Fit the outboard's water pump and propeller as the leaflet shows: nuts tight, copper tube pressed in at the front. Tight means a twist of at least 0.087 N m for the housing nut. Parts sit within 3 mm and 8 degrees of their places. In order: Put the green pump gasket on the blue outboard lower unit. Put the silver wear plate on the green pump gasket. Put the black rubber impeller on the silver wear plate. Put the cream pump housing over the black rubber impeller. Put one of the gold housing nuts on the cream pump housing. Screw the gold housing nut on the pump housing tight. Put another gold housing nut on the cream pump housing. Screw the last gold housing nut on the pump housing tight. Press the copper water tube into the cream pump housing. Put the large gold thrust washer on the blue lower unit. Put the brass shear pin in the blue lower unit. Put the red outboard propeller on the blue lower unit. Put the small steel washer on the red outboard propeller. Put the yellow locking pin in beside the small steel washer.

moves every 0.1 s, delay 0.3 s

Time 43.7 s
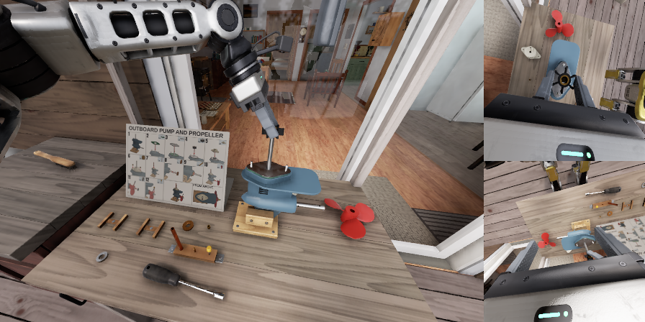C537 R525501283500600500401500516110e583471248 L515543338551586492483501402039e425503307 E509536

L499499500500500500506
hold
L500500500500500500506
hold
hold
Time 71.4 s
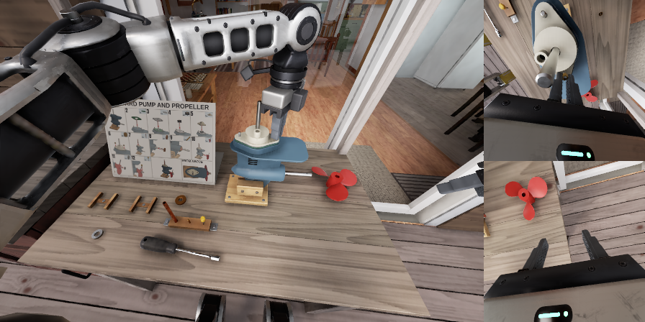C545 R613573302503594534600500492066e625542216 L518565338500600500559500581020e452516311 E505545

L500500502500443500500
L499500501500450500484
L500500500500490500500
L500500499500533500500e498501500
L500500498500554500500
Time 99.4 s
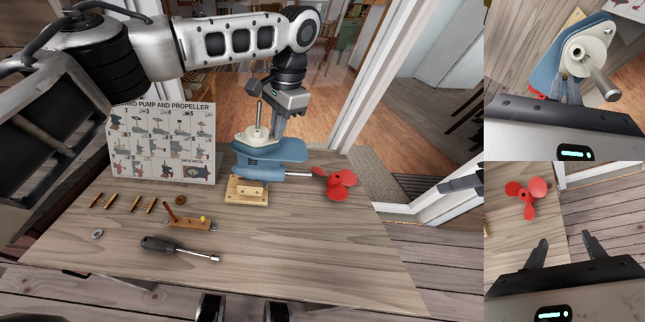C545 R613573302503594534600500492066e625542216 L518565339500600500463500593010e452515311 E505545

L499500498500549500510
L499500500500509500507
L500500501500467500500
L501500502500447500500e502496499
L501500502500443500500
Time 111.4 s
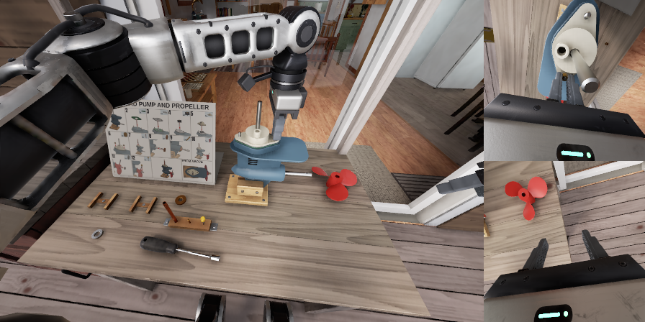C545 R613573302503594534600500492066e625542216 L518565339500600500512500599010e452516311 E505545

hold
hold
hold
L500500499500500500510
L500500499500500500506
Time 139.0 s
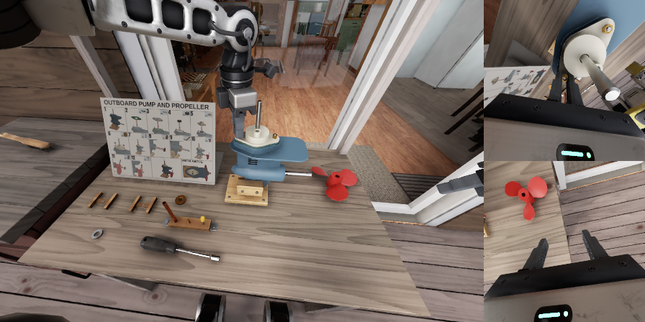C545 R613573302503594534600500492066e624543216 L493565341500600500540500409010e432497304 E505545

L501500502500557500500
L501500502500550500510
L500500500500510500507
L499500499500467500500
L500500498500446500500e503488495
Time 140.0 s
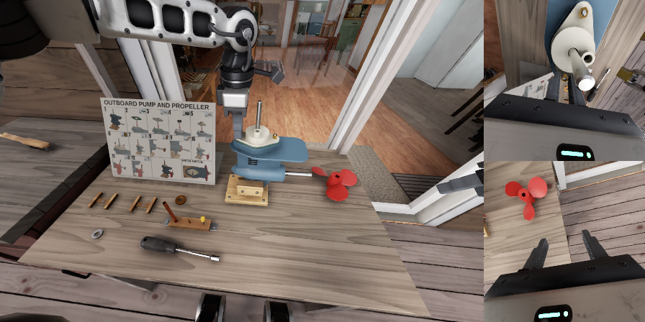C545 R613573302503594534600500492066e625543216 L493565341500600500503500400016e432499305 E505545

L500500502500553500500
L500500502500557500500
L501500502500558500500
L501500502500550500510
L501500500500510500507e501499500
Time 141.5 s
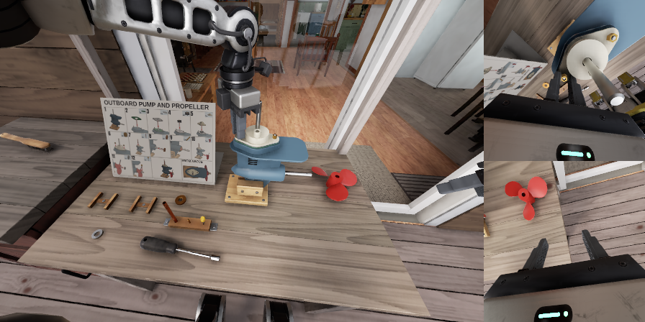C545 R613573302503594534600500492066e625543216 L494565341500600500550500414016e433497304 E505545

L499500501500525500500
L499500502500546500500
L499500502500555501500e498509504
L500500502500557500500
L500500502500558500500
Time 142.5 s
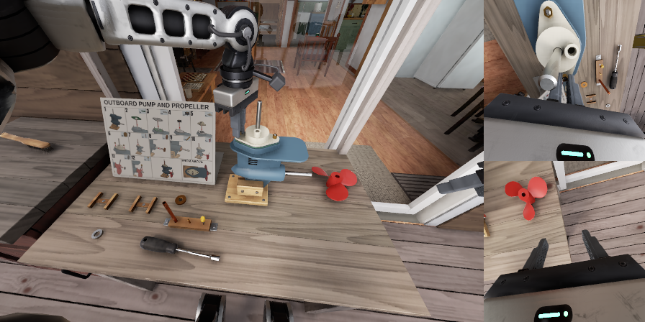C545 R613573302503594534600500492066e625543216 L493565342500600500442500419020e431503307 E505545

L500501497500442500500e504488495
L501500499500450500484
L500499500500490500500
L500499501500533500500
L500499502500554500500
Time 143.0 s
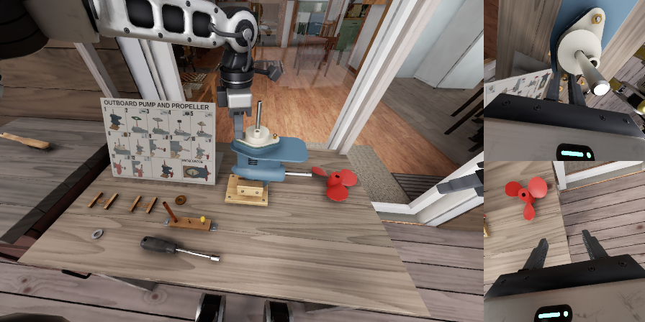C545 R613573302503594534600500492066e625543216 L493566341500600500524500403016e432499305 E505545

L501499502500557500500e497509503
L501499502500557499500
L501499502500550500510
L501499500500510500507
L500500499500467500500e501492497
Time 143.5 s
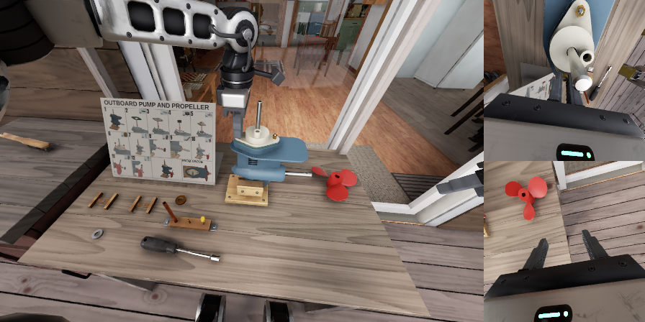C545 R613573302503594534600500492066e625543216 L493565341500600500477500403009e431501306 E505545

L499501498500446500500
L499500498500443500500
L500500498500443500500
L501500498500450499484e504489495
L500500499500490500500
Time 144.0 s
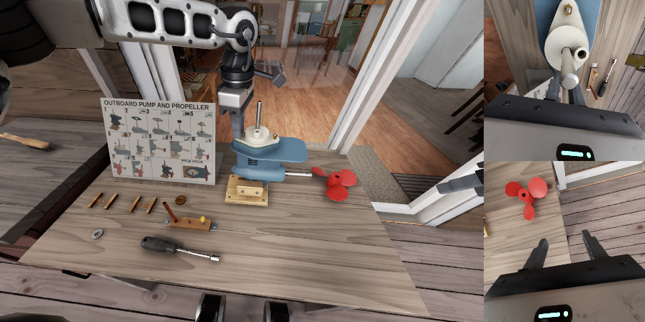C545 R613574303503594534600500492066e625543216 L493565342500600500481500402016e432501306 E505545

L499500501500533500500
L500500501500553500500
L500500502500557500500
L500500502500558500500e498509504
L500500502500550500510
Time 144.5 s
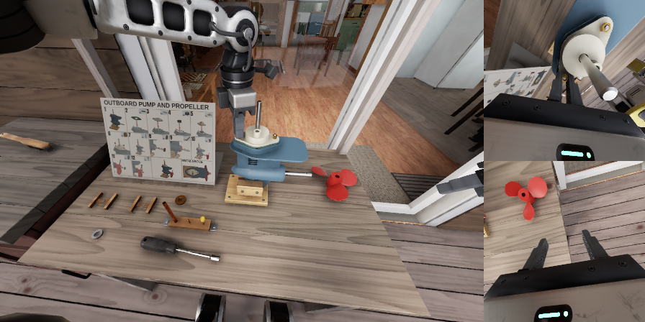C545 R613573302503594534600500492066e624543216 L493565341500600500519500402009e432499305 E505545

L500500501500510500507
L500500499500467500500
L500500498500446500500
L500500497500442500500e503487494
L500500498500443500500
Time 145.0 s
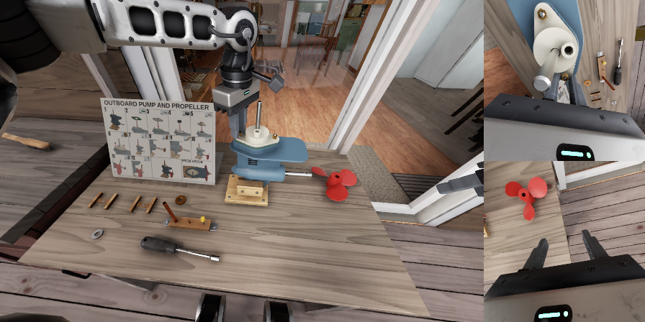C545 R613573302503594534600500492066e625543216 L493565342500600500445500417016e431503307 E505545

L500500499500451500484
L500500500500490500500
L500500501500533500500
L500500502500553500500e497509504
L500500502500557500500
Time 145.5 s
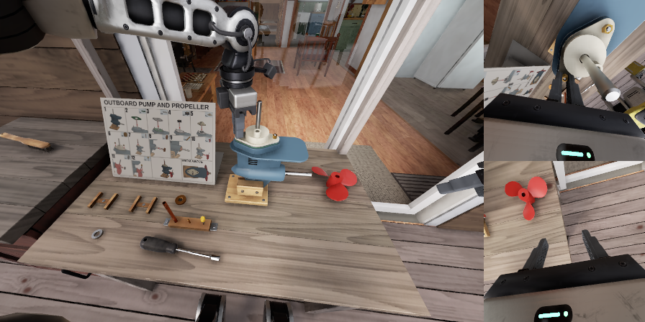C545 R613573302503594534600500492066e625543216 L493565341500600500540500408010e432498305 E505545

L501500502500558500500
L501500502500550500510
L500500501500510500507e500500500
L500500499500467500500
L500500498500446500500
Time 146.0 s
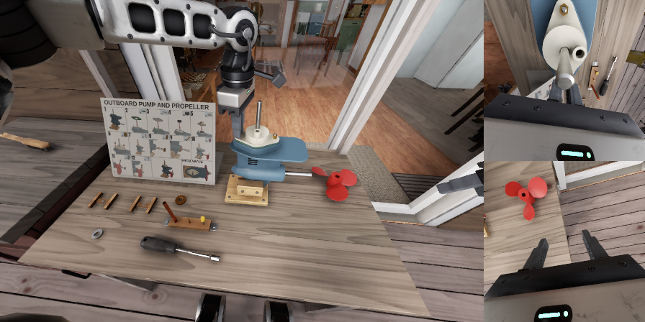C545 R613573302503594534600500492066e625543216 L494565342500600500457500410009e431503307 E505545

L500500497500442500500
L500500498500442500500e503487494
L500500498500447500500
L500500499500467500500
L500500500500488500500
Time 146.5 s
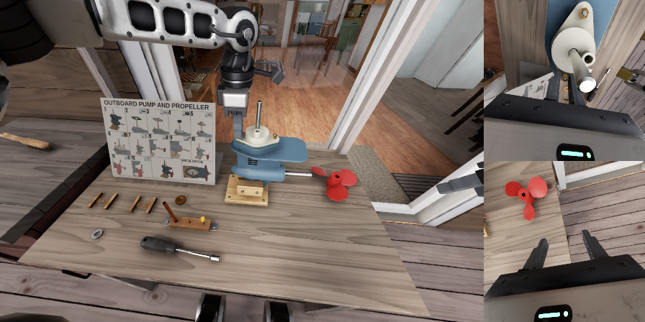C545 R613573302503594534600500492066e625543216 L494565341500600500503500400016e432501306 E505545

L500500500
hold
L500500500500504500484
L500500501500524500500
L500500501500545500500
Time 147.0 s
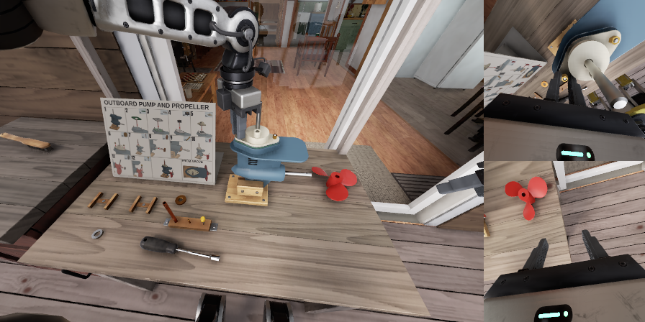C545 R613573302503594534600500492066e625543216 L494565341500600500552500414016e433497304 E505545

L500500501500555499500e496509504
L500500501500557500500
L501500502500558500500
L501500501500550500510
L500500500500510500507
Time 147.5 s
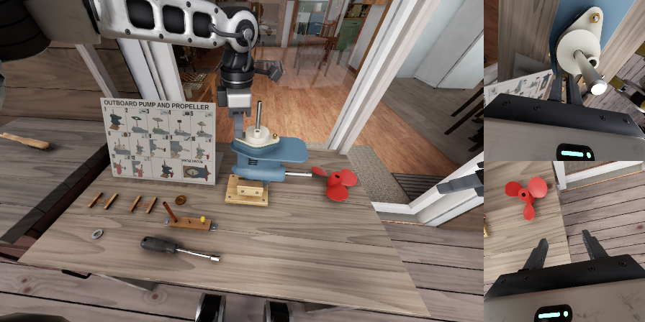C545 R613573302503594534600500492066e625543216 L493565341500600500499500400009e432500306 E505545

L500500499500467500500e502492497
L500500498500446500500
L500500498500442500500
L500500498500442499500
L500499499500450499484e503489495
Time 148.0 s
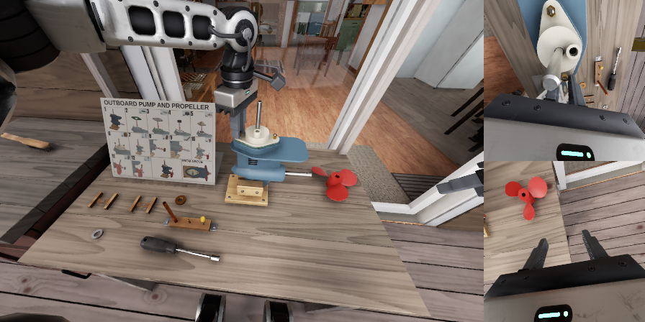C545 R613573302503594534600500492066e625543216 L494565342500600500461500408016e431502307 E505545

L500500500500490500500
L500500500500533500500
L500500501500554500500
L500500501500558500500e498509504
L501500502500558500500
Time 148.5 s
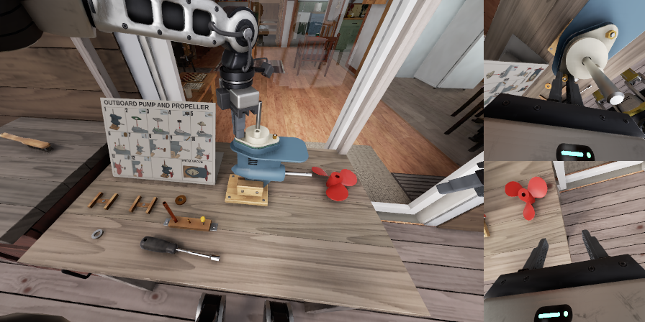C545 R613573302503594534600500492066e625543216 L494565341500600500537500407010e432498305 E505545

L501500501500550500510
L500500500500510500507
L500500499500467500500
L500500498500446500500e503489496
L500500498500443500500
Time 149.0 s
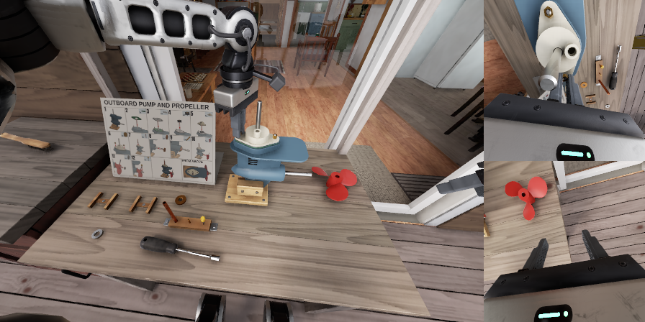C545 R613573302503594534600500492066e625543216 L494565342500600500442500418011e431504307 E505545

L500500498500443500500
L500500499500450500484
L500500500500490500500e501496498
L500499500500533500500
L500499501500554500500
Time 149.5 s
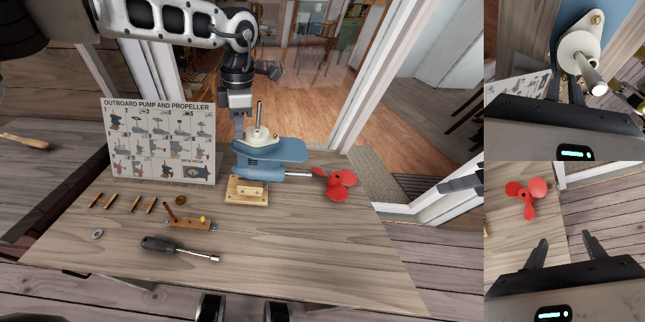C545 R613573303503594534600500492066e625543216 L494566341500600500513500401016e432499305 E505545

L500499501500558500500
L501499502500558500500
L501499501500550500510e500507503
L500499500500510500507
L500500499500467500500
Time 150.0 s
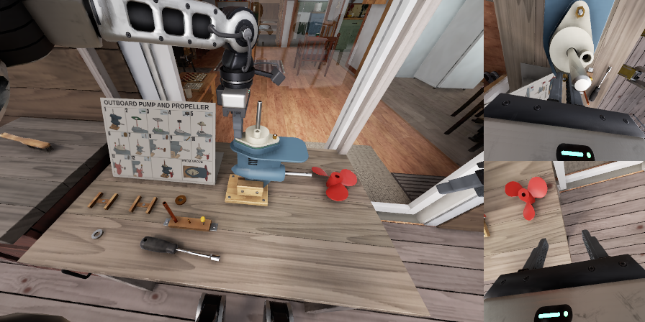C545 R613573302503594534600500492066e625543216 L494566341500600500477500403009e431502306 E505545

L500501498500446500500
L500500498500442500500e503488495
L500500498500442500500
L500500498500450500484
L500500500500490500500
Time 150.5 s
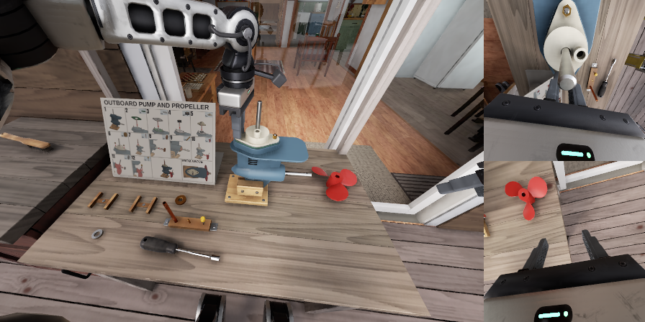C545 R613573302503594534600500492066e625543216 L494565341500600500481500402016e431502306 E505545

L500500500500533500500
L500500501500554500500e496509503
L500500501500558500500
L501500502500558500500
L501500501500550500510
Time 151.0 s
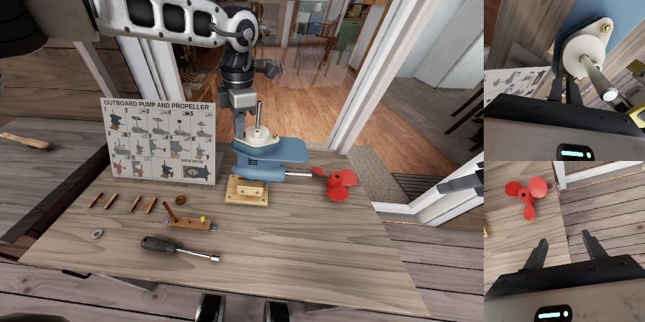C545 R613573302503594534600500492066e625543216 L494565341500600500520500402009e432500306 E505545

L500500500500510500507e500500500
L500500499500467500500
L500500498500447500500
L500500498500443499500e502489496
L500500499500442499500
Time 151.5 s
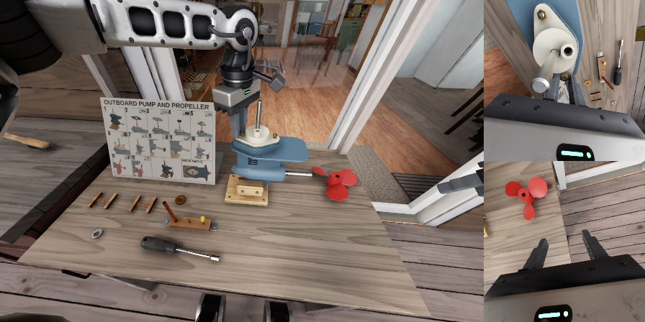C545 R613573302503594534600500492066e625543216 L494565342500600500445500417016e431503307 E505545

L500500498500446500500
L500500499499466500500
L500499500500488500500
L500500500500498500500
hold
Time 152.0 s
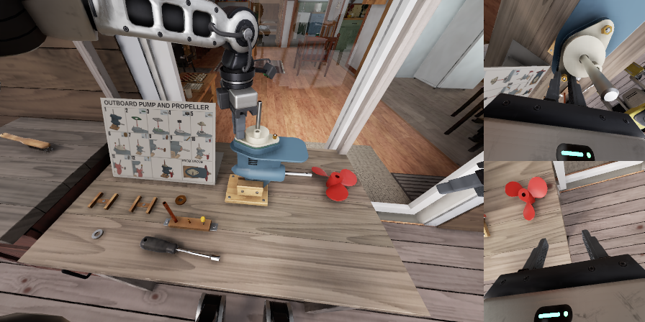C545 R613573303503594534600500492066e625543216 L494566341500600500542500409016e432498305 E505545

L500501500500504500484
L499501501500524500500e499503501
L500500500500546500500
L500500501500556500500
L500500501500558500500
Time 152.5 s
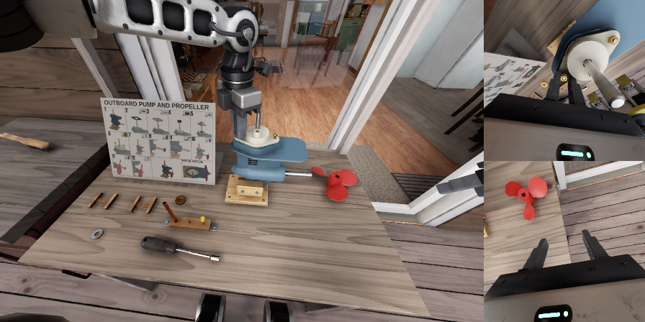C545 R613573302503594534600500492066e625543216 L494565341500600500550500414010e432498305 E505545

L500500502500558500500e498509504
L501500501500549500510
L500500500500509500507
L499501499500467500500
L499500499500447500500
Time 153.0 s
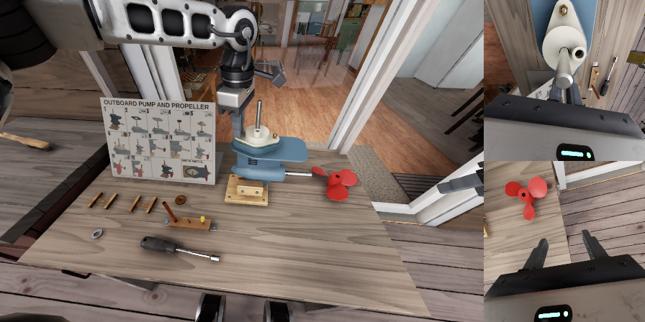C545 R613573302503594534600500492066e625543216 L494565342500600500456500410009e431503307 E505545

L500500498500443500500e504488495
L501500498499442500500
L501500498500450500484
L500500500500490500500
L500500500500533500500
